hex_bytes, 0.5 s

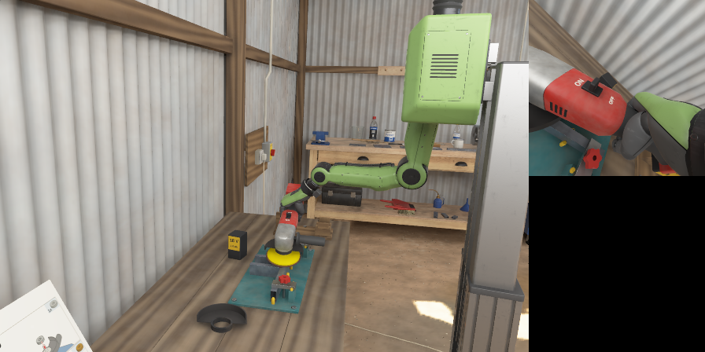R 109 479 1442, 6 98 19, -96 0 28, 0, tips 8 35 122, 21 52 120, 5 47 121, -12 60 122. Base. Camera 1405, 0 21 98, 100 -2 0

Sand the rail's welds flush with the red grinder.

7C77E88048027FB827FFF800800800800800800800800800800800800800800800
